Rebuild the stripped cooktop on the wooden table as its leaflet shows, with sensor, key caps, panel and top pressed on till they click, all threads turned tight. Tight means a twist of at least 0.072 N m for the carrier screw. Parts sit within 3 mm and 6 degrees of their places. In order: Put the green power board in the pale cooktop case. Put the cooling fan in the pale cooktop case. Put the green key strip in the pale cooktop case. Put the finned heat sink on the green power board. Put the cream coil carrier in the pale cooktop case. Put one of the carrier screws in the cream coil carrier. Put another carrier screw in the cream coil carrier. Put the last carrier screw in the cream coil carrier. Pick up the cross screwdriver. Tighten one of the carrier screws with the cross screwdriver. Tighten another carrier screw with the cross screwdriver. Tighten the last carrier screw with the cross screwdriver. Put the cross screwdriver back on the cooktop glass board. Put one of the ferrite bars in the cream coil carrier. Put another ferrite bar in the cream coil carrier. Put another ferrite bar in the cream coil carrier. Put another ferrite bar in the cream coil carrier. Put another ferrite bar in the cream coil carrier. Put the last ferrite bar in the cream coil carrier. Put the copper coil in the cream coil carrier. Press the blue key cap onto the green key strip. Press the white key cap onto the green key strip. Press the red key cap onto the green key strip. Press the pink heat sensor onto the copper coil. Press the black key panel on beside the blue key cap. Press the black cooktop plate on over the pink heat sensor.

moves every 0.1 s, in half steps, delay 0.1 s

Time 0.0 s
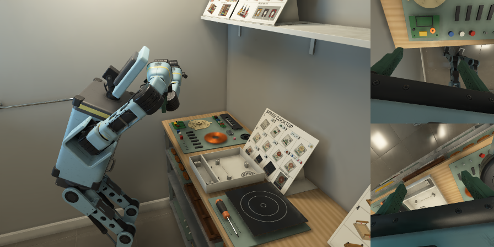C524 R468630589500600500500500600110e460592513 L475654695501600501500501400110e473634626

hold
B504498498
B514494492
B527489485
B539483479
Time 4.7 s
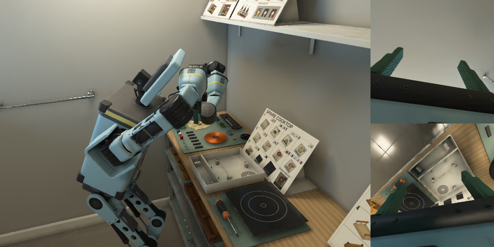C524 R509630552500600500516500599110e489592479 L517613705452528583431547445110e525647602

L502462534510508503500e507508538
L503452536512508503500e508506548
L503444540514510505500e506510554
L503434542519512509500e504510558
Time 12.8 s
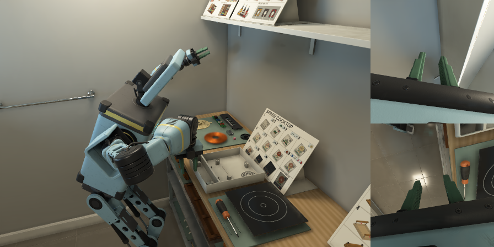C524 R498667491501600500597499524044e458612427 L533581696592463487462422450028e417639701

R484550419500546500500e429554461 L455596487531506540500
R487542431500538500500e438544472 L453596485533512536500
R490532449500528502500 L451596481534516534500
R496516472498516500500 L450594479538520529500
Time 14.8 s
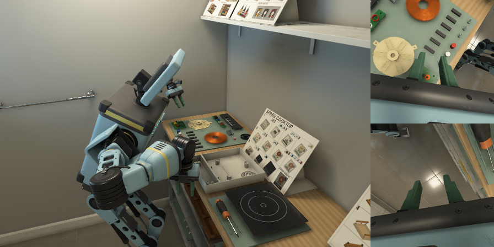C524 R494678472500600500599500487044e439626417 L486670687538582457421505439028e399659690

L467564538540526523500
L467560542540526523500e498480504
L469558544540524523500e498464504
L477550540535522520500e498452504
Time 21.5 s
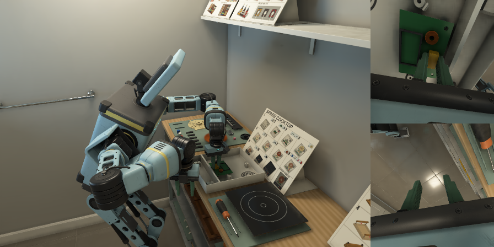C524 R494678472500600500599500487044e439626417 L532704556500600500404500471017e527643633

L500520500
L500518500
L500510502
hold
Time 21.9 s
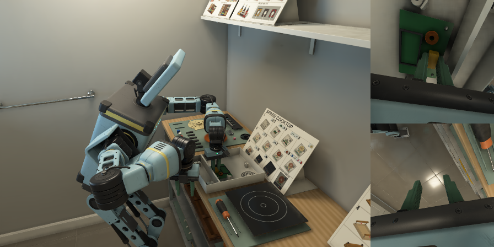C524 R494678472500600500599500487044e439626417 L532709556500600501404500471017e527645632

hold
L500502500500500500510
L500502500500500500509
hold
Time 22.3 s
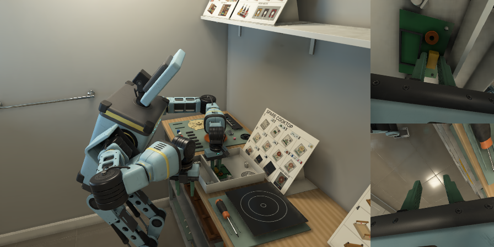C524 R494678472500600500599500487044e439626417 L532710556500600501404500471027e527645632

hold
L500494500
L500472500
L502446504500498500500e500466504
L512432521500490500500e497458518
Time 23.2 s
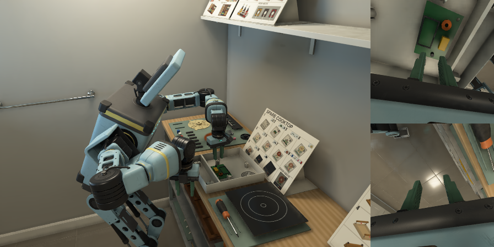C524 R494678472500600500599500487044e439626417 L537694565500600500409501458026e525637641

L553500594502456500500
L553498590502456500500
L555500592500456500500
L555502592500458498500
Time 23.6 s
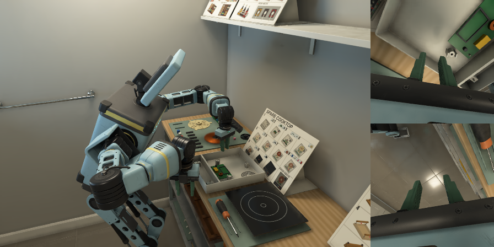C524 R494678472500600500599500487044e439626417 L548694586499600501428500430026e520637657

L555500590500458498500e475498544
L557500592502456500500e475494540
L557498590502456500500
L556500588500458500500
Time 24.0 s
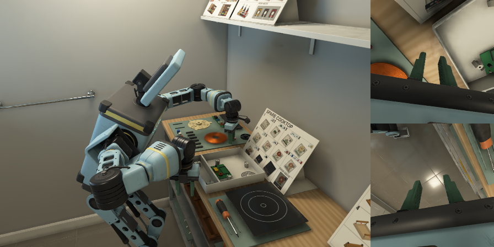C524 R494678472500600500599500487044e439626417 L560694606500600500455500411026e514637668

L559500590500458500500
L560500588500458500500
L560500586502458498500e498496502
L560500586502458498500e506494494
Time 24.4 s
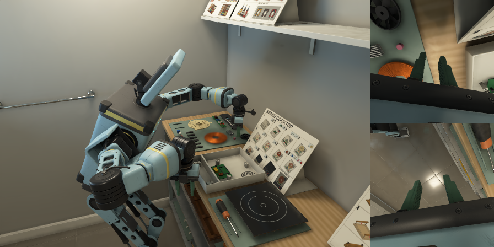C524 R494678472500600500599500487044e439626417 L573694626499600500487500401026e511638672

L560502584500458500500
L558510578500460500500
L551518569502466498500
L531530542502480498500
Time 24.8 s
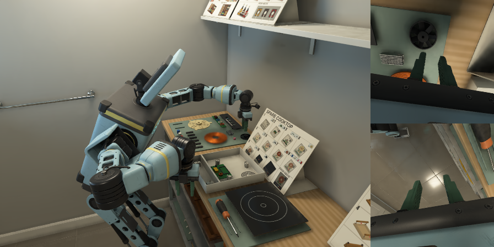C524 R494678472500600500599500487044e439626417 L586694645499600500519500402026e513639669

L513536517502490500500
L504526504
hold
hold
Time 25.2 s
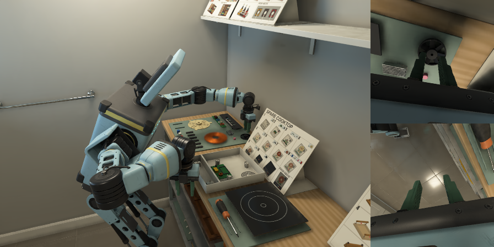C524 R494678472500600500599500487044e439626417 L591701651499600501529501404026e515642665

hold
hold
L502500500500500500540
L500500500500500500540
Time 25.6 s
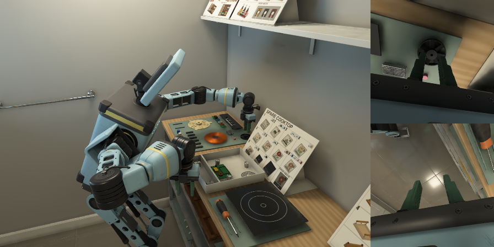C524 R494678472500600500599500487044e439626417 L591701651499600501529501404026e515642665

L500500498500500500540
L500500500500500500540
hold
hold
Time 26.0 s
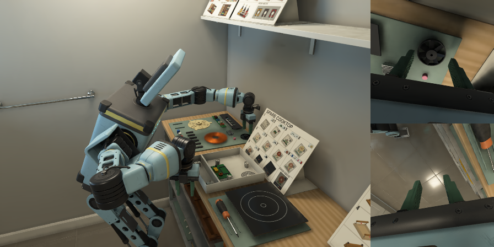C524 R494678472500600500599500487044e439626417 L591701651499600501529501404076e516642665

hold
hold
L498508498
L492522497498500498500
L492530499
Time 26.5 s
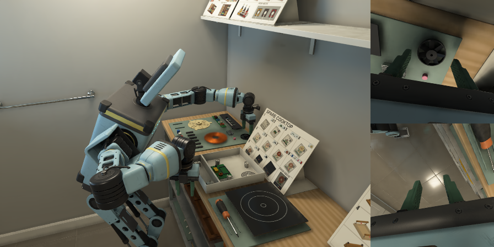C524 R494678472500600500599500487044e439626417 L591701651499600501529501404080e515642665

L496532500
L500530498
L500530498
L500522500e502502498
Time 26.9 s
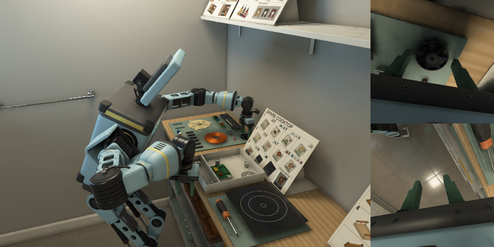C524 R494678472500600500599500487044e439626417 L589708650500600500529500404080e514645667

hold
hold
hold
hold
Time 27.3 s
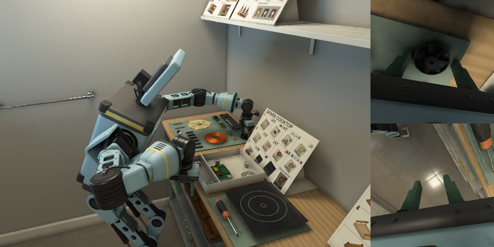C524 R494678472500600500599500487044e439626417 L589711650500600500529500404080e515646667

L500500500500500500476
hold
hold
hold
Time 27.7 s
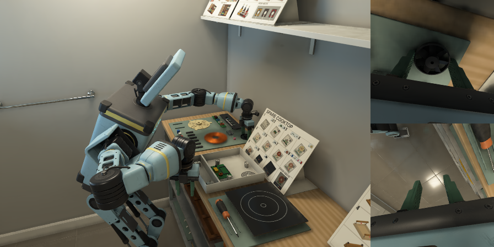C524 R494678472500600500599500487044e439626417 L589711650500600500529500404067e515646667

L500486500
L500462500
L496438496500502500500
L487424491500504500500
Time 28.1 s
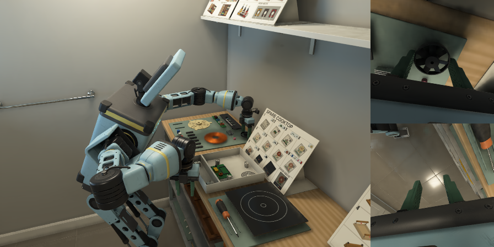C524 R494678472500600500599500487044e439626417 L589705650500600500529500404067e514644667

L470434474500508500500
L445462454500512500500
L433484437500516502500e474484532
L434494424500518502500
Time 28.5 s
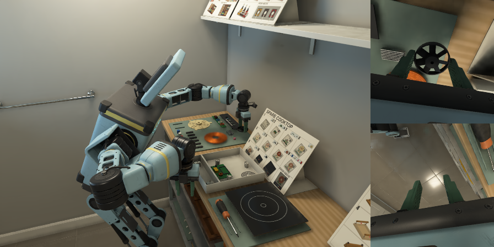C524 R494678472500600500599500487044e439626417 L581694643501600500522500402067e510639673

L444500412500518502500
L453502407498516502500
L463502402498516502500
L473502402500516500500
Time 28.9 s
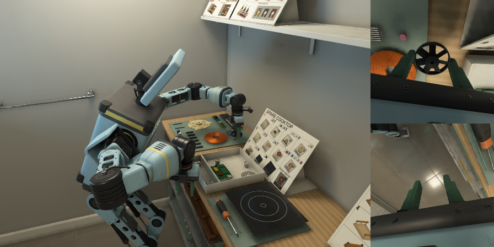C524 R494678472500600500599500487044e439626417 L569693624500600500509500400067e509638674

L481500397500516500500e534494449
L489500397498514500500e538492439
L497500398498512500500e537496433
L501502398500512500500e537500425
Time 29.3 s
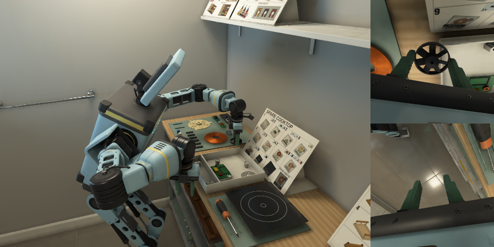C524 R494678472500600500599500487044e439626417 L565693601500600500497500400067e516637663

L505502399500512500500e534500419
L509500397500512500500e530500414
L511500399500512500500e526502410
L515500399500512500500e521504402
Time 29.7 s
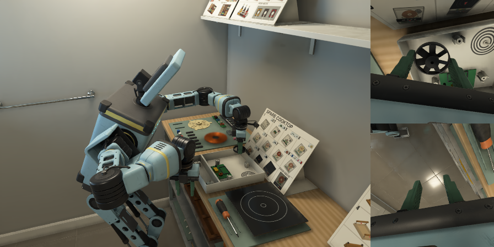C524 R494678472500600500599500487044e439626417 L567694578499600501488501401067e524637645

L519500400500510500500e513504401
L521500400498510498500e507500397
L520510408498508498500
L517524423500508498500
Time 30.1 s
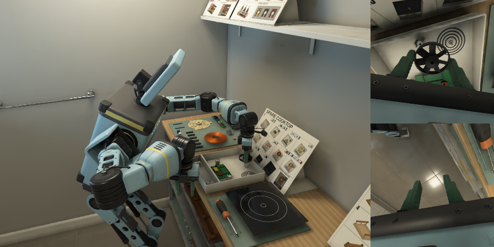C524 R494678472500600500599500487044e439626417 L571694556499600500480500402067e527637623

L512536449
L506542475
L503536492
L502516500
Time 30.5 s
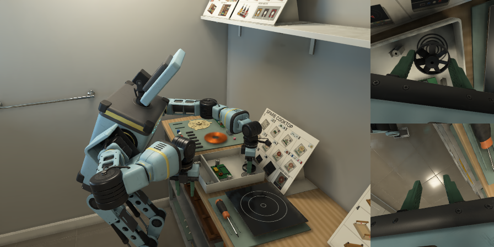C524 R494678472500600500599500487044e439626417 L573702547500600501477501403067e526642608

hold
hold
L500510500
L500522500
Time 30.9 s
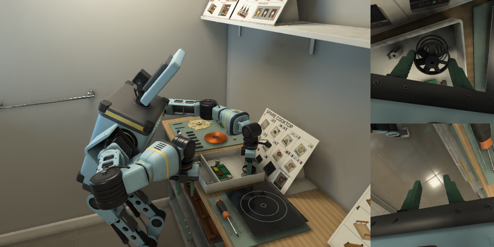C524 R494678472500600500599500487044e439626417 L573703546500600500478500403067e526643608

L500526500498502500500
L500522500
L500520500500500500500
L500518500
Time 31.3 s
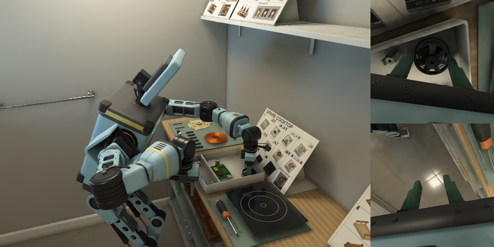C524 R494678472500600500599500487044e439626417 L573708547500600500477500403067e526646608

L500510500
hold
hold
L500502500500500500510
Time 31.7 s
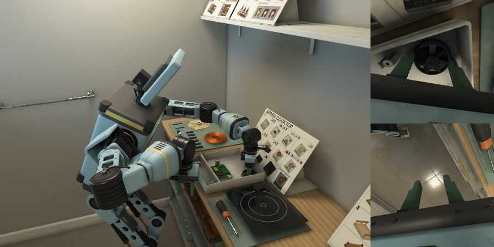C524 R494678472500600500599500487044e439626417 L573710547500600500477500403067e526647607

hold
hold
hold
L500484500
L500456502e502470506
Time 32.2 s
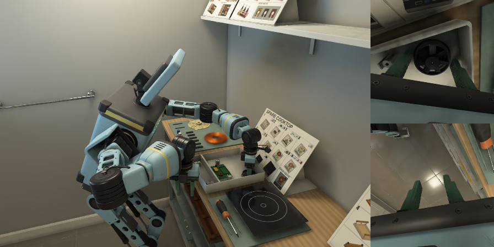C524 R494678472500600500599500487044e439626417 L573710547500600500477500403077e526647607

L499434516500502500500
L495428538500506500500
L491444567500512500500
L490470591500518500500
